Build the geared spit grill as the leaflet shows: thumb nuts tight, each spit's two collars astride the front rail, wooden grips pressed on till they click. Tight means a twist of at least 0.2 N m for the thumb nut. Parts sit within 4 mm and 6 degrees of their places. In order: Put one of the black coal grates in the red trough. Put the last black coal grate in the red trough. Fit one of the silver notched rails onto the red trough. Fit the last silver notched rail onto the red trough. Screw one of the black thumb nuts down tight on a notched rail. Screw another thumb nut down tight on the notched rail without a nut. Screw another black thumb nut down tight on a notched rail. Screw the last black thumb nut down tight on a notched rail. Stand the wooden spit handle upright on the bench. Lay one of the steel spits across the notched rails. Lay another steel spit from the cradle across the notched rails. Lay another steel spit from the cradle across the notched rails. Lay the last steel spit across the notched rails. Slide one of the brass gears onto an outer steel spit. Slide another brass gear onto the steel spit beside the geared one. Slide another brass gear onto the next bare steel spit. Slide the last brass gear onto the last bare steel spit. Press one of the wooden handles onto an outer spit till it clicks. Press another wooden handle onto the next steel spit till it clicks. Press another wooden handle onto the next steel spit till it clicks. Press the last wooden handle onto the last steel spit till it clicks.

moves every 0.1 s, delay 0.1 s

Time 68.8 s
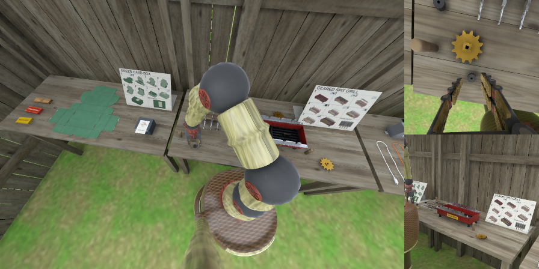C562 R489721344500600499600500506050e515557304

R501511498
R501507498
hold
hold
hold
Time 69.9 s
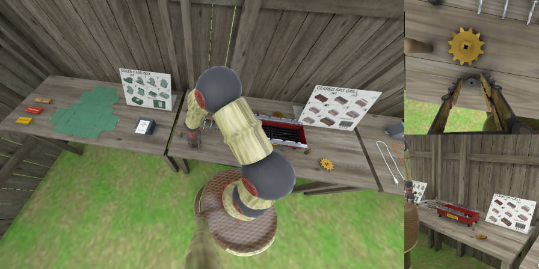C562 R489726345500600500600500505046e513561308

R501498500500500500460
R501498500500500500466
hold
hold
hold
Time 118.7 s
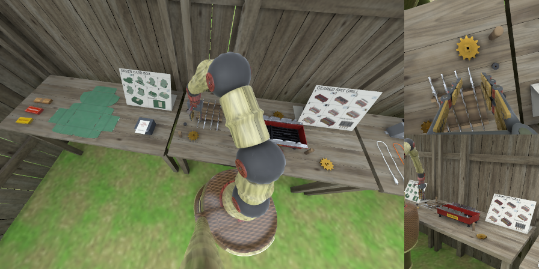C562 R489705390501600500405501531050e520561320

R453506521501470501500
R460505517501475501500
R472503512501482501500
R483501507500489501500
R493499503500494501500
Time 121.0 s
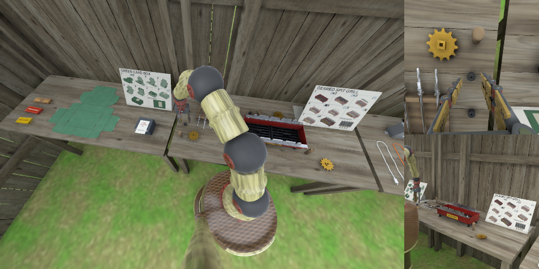C562 R469720392500600500400500510050e506575328

R501510499
R501502499
R501499499
hold
R501498500500500500460
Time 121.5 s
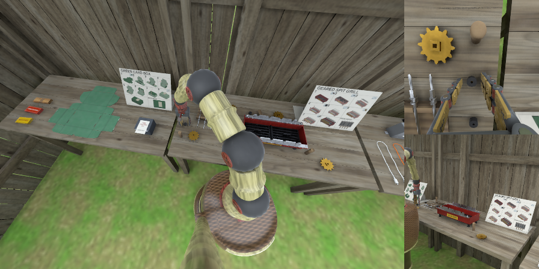C563 R469726391500600500401500512050e505579329

R501498499500500500460
R501498499500500500460
hold
R501498499500500501460
R501498499500500501460
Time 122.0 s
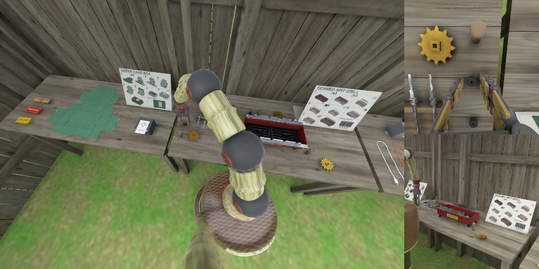C563 R469726392501600500401501512040e505579329

hold
hold
hold
hold
hold
hold
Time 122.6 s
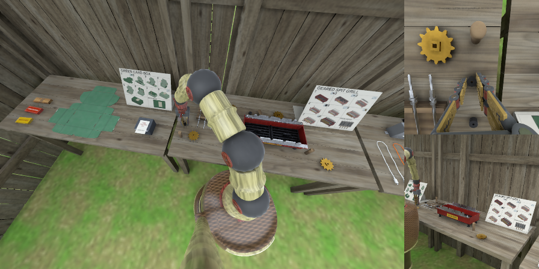C563 R469726392500600500401500512025e505579329

R502493500
R503487499
R508481499500496500500
R516479499500490500500
R531481499500480500500
R544484499500471500500
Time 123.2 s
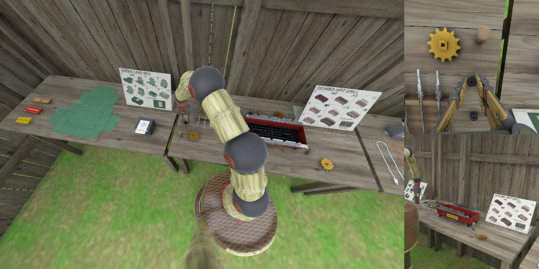C563 R472720392500600500400500506025e508574327

R553486498500466499500
R554486498500465499500
R554486498500464499500
R554486499500464499500
R555486499500464499500
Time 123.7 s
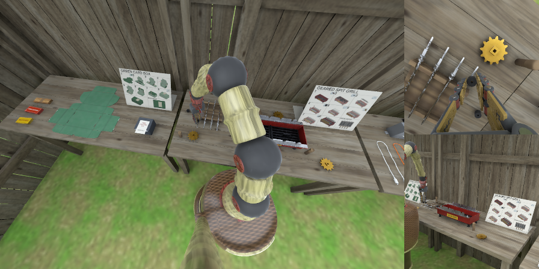C563 R496713391499600500413499450025e521566325

R555486498500464499500
R554486498500464499500
R554486498500464499500
R554486499500464499500
R555487499500464499500
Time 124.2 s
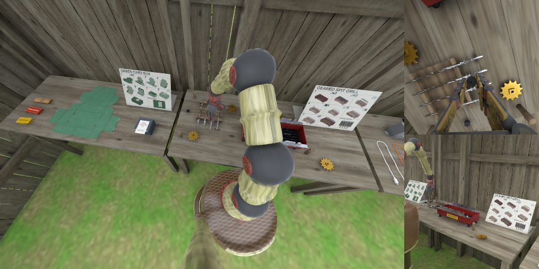C562 R523707391499600500460500408025e536559321

R555486499500464499500
R555486498500463499500
R554486499500463499500
R554486499500464498500
R554486499500464498500
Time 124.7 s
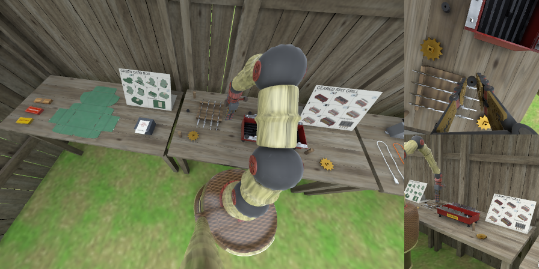C562 R551700391499600500523500403025e549555318

R553486499500465499500
R548487498500468499500
R541489498500472499500
R529491499500479499500
R518494500500487499500
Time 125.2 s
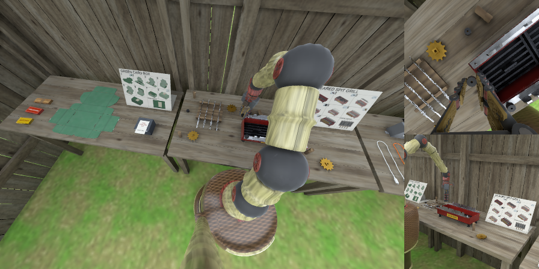C562 R575694391499600500573501432025e559554315

R508497499500494499500
R501498499
hold
hold
hold
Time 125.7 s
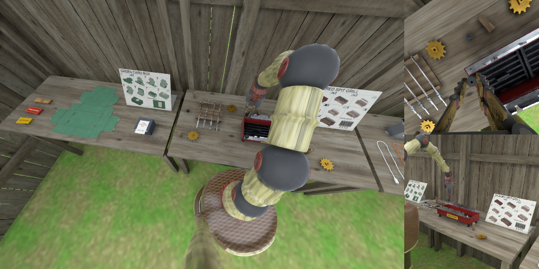C562 R580693391500600500581500441025e562554315

hold
hold
R498498498
hold
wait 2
R503500504
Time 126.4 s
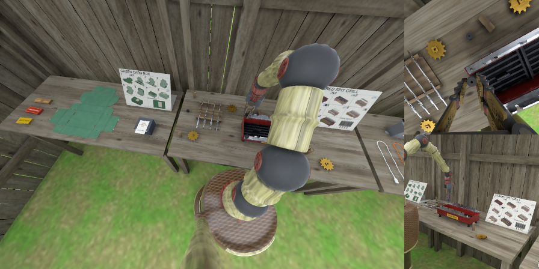C562 R580693391500600500581500441025e561553314

R507501509
R509503510
R507504508
R503505503
R501504501
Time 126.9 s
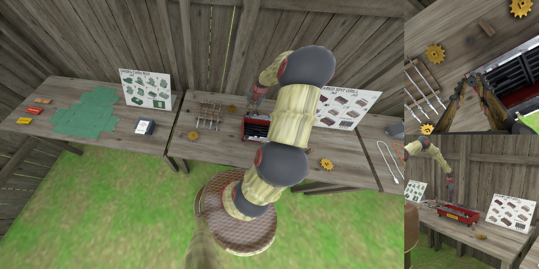C563 R583695395500600500581500441025e563556318

R500502499
R500501498
R500500499
R499500500
hold
R498500499
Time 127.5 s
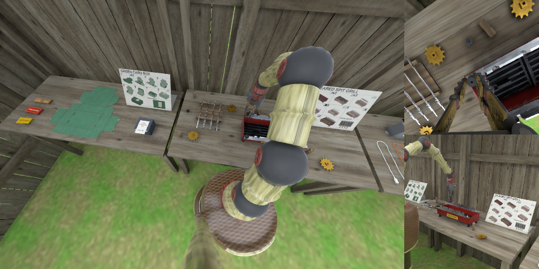C562 R584697395500600500581500441025e564557319

R498499498
R499499497
hold
R500499497
R500499498
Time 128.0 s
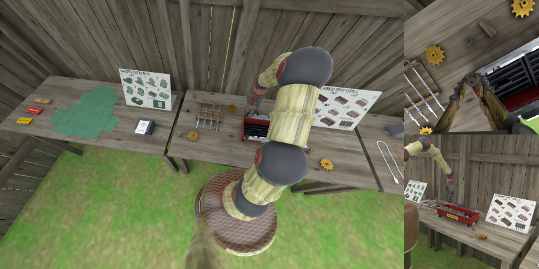C563 R584698395500600500581500441025e564557319

R500500498
hold
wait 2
R499500498
R499502498
R499504499
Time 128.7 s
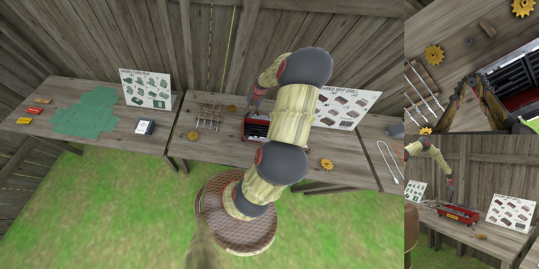C563 R584698395500600500581500441025e564558319

R499503498500504500500
R499502498500522500500
R499502498500543500500
R499502498500555501500
R499502498500557501500
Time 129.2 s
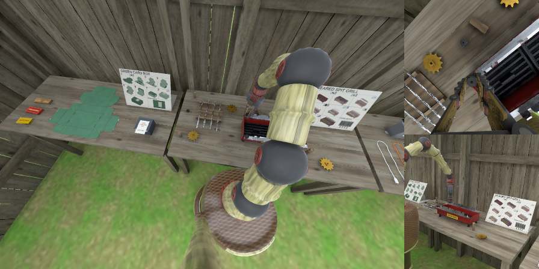C562 R584699396500600501560500420024e564558320

R499502497500557501500
R499502497500557501500
R499502497500558501500
R499502497500558501500
R499502497500558500500
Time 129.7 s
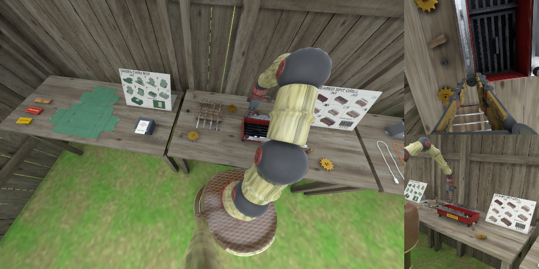C562 R584699395500600501465500407024e564558320

R499502497500557500500
R498502497500557501500
R498502497500558501500
R498502497500558501500
R498502497499557501500
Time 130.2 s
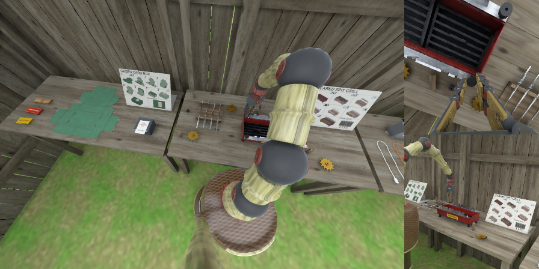C562 R584699396500600501402500480024e564558320

R498502497499557501500
R498502498500558501500
R498502498500558500500
R498502498500558500500
R498502498500557501500
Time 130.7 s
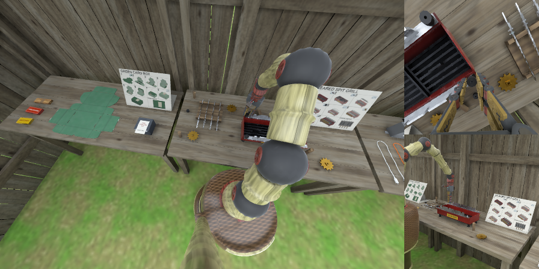C562 R584699396500600500431500573024e564559321

R498502498500557501500
R498502498500558501500
R498502498500558500500
R498502498500557500500
R498502498500557500500
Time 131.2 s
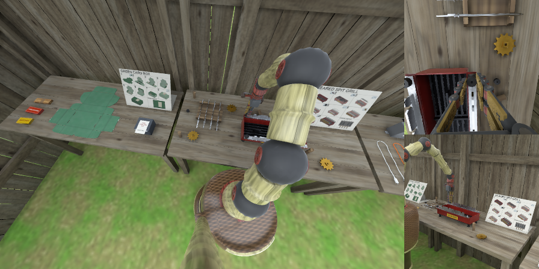C562 R584699396500600500525500597024e564559321

R499502498500558501500
R499501498500558500500
R499501498500558500500
R499501498500554500500
R499501498500535500500
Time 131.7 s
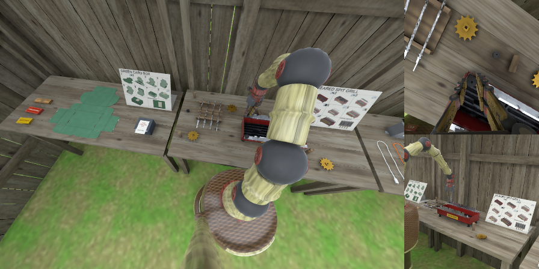C562 R584699395500600500595500531024e564559320

R499501498500514500500
hold
hold
R499501498500500500510
R499501498500500500508
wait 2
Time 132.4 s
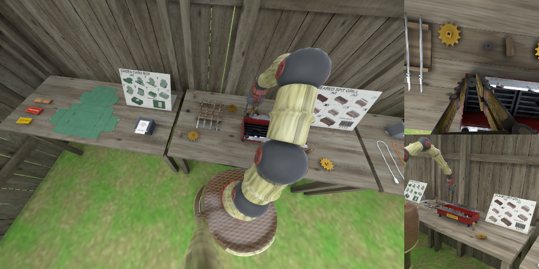C562 R584699395500600500600500500024e564559320

hold
hold
hold
hold
R499498499500488500500
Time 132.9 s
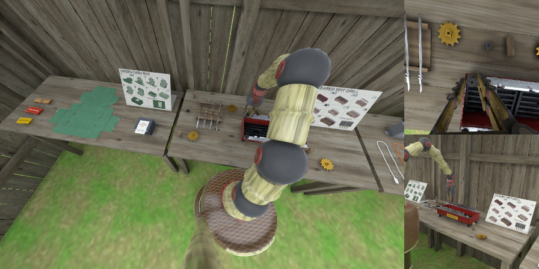C562 R584700395500600500600500500033e564559320

R499498499500467500500
R499498499500450500500
R500498499500444500500
R500498499500443500500
R499498499501443500500
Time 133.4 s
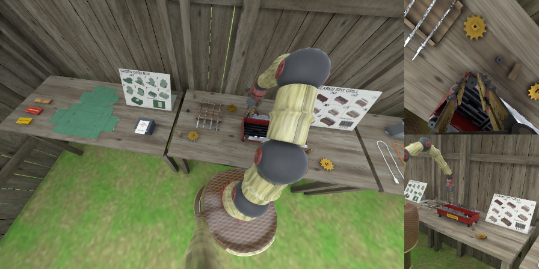C562 R584700395500600500576500565033e564559320

R499498498501443500500
R499498498500443500500
R500498499500443500500
R500498499500443500500
R499498499500444500500
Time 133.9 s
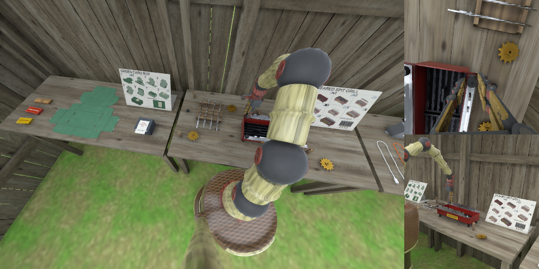C562 R584700395500600500486500599033e564559320

R499498499500444499500
R499498499500443499500
R499498498500443500500
R499498498500443500500
R500498499500443500500
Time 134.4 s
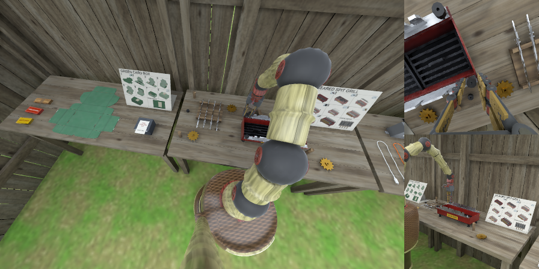C562 R584700395500600500409500541033e564559320

R499498499500443500500
R499498499500443500500
R499498499500443500500
R500498499500443500500
R500498499501444500500
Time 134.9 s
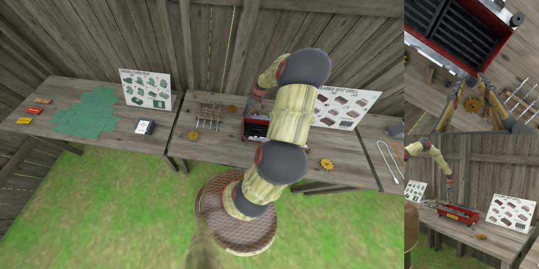C562 R584699395500600500417499444033e564559320

R499498499501444500500
R499498498500443499500
R499499498500443499500
R499499499500443500500
R499498499500443500500
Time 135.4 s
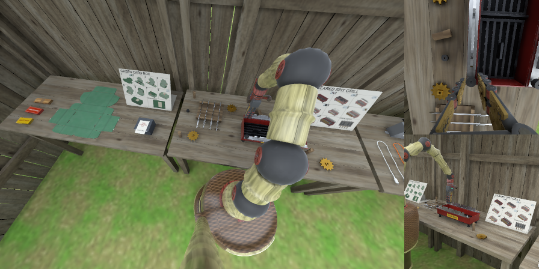C562 R584700395500600500503500400033e564559320

R499497499500443500500
R499498499500443500500
R499498499500455500500
R499498499501477500500
hold
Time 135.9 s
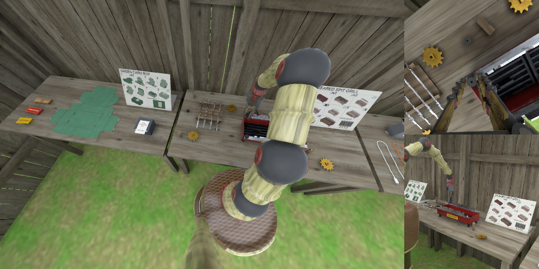C562 R584699395500600500580500440033e564559320

R500498498500500500500
R500499498500500500467
hold
hold
hold
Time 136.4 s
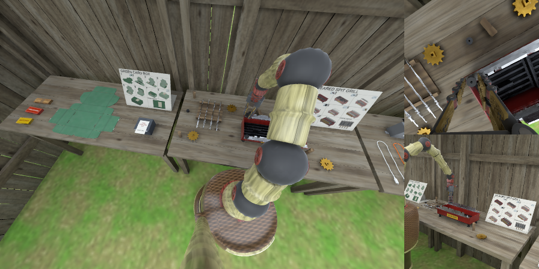C562 R584700395500600500581500441031e564559320

hold
hold
hold
hold
R500498498500512500500
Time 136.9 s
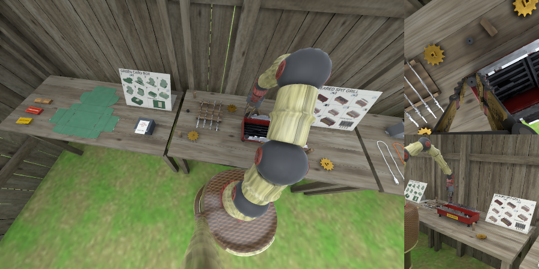C563 R584700395500600500581501441025e564559320

R500498498500534500500
R500498498500550500500
R500498498499556500500
R500498498499557500500
R500498498500558500500
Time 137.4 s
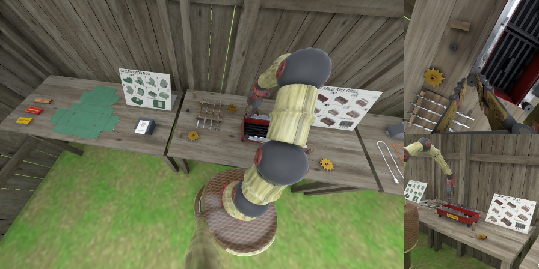C563 R584700395500600500525500403025e564559319

R500498497500558500500
R500498497500558500500
R500498497500558500500
R499498497499558500500
R499497497499557500500
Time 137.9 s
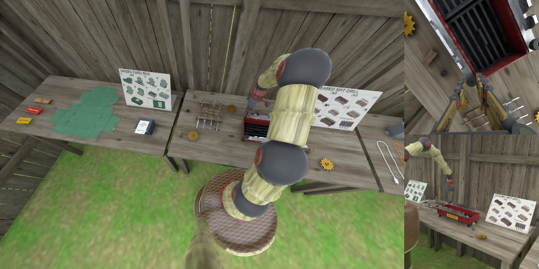C563 R584700395500600501431500428025e564558319

R499497496500557500500
R499497496500558501500
R498497496500558501500
R498497497499558501500
R498497497499557500500
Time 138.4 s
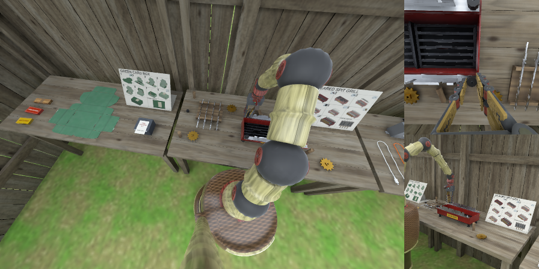C563 R584700395500600501402500520025e564558319

R498497497499558500500
R498497497500558501500
R498497497500558501500
R498497498500557501500
R498497498500557501500
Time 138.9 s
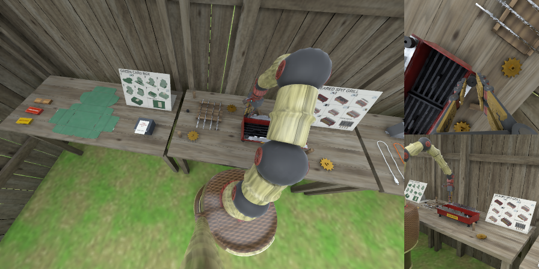C563 R584700395500600500465500594024e564558319

R498497498500558501500
R498497498500558501500
R498497499500558501500
R498497499500558500500
R498497499500558500500
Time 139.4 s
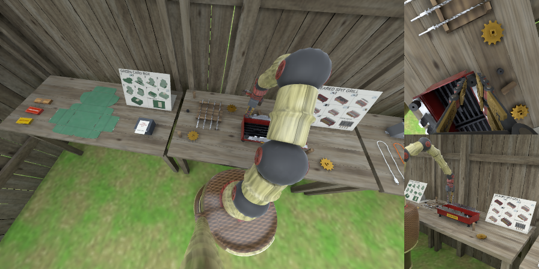C563 R584700395500600500561500579024e564559320

R498497499500557500500
R499497499500557500500
R499497499500545500500
R499497499500523500500
R499497498500507500500
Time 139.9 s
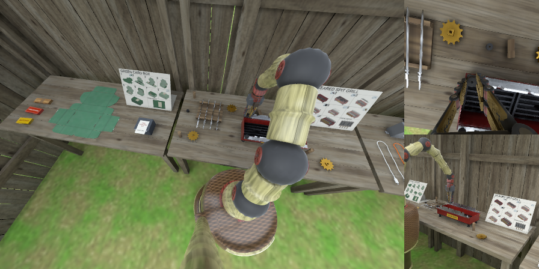C563 R584700395500600500600500502024e564559320

hold
hold
R499497498500499500510
R499497498500499500508
hold
hold
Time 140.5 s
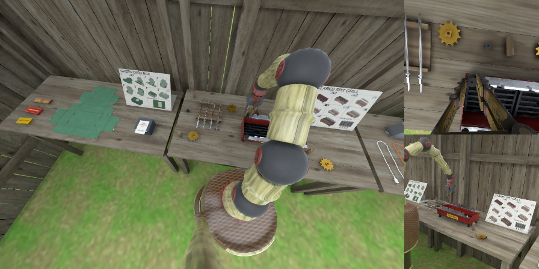C563 R584700395500600500600500500024e564559320

hold
hold
hold
hold
R500498500501488500500
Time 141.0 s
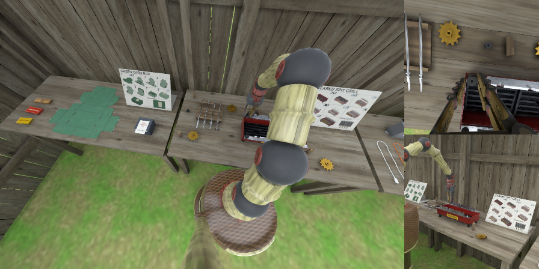C562 R584699395500600500600500500033e564559320

R499498499501467500500
R499498498500450500500
R499499498500444500500
R500499499500443500500
R500498499500443500500
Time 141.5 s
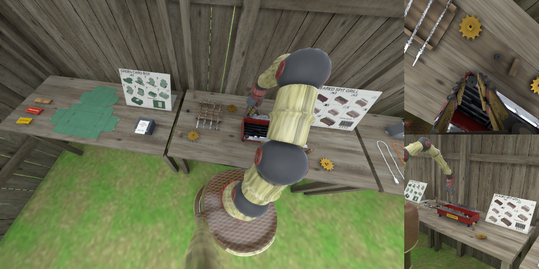C562 R584699395500600500582500557033e564559320

R499498499500443500500
R499498499500443500500
R499498498500443500500
R499498499500444500500
R499498499500444500500
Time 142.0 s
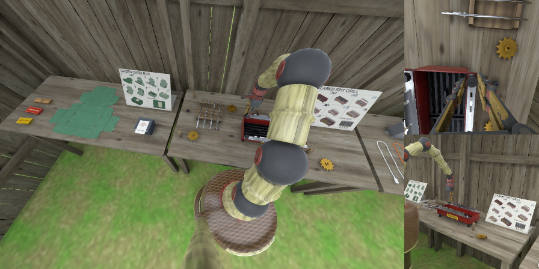C562 R584700395500600500496500600033e564559320

R500499499501443500500
R500498499501443500500
R500498498500443499500
R499498498500443499500
R499499499500443500500
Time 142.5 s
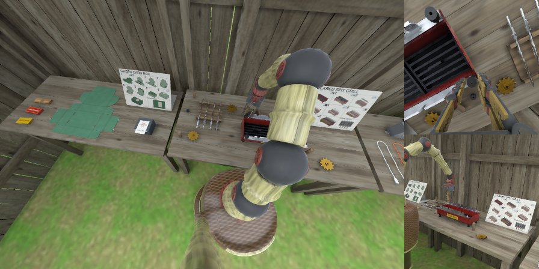C562 R584699395500600500413500550033e564559320

R499498499500443500500
R499498499500443500500
R499498499500443500500
R499499499500444500500
R499498499501443500500
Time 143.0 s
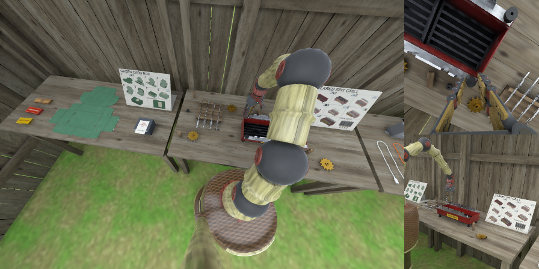C562 R584700395499600500412499453033e564559320

R499498499501443500500
R500498498500443499500
R500499498500443499500
R499499499500443500500
R499498499500444500500
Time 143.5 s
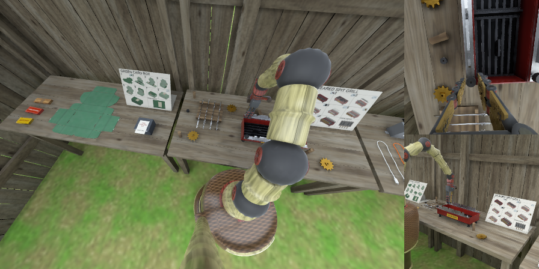C562 R584700395500600500493500400033e564559320

R499498499500444500500
R499498499501443500500
R499498499501455500500
R499498498500477500500
R499498498500493500500
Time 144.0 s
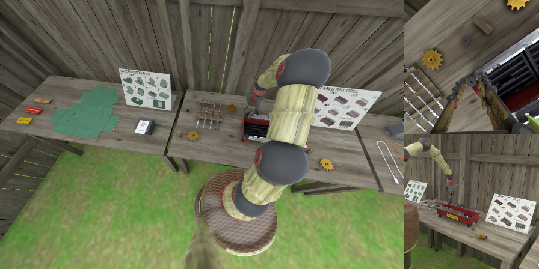C562 R584700395500600500577500436033e564559320

hold
R500498499500500500467
hold
hold
hold
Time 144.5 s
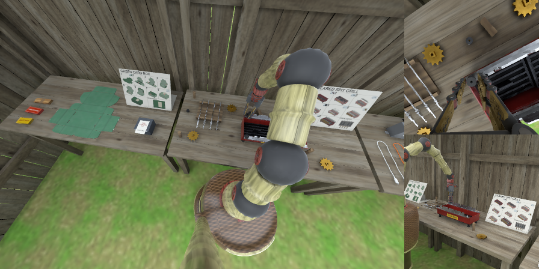C562 R584700395500600500581500442033e564559320

hold
hold
hold
hold
R500498498500512500500
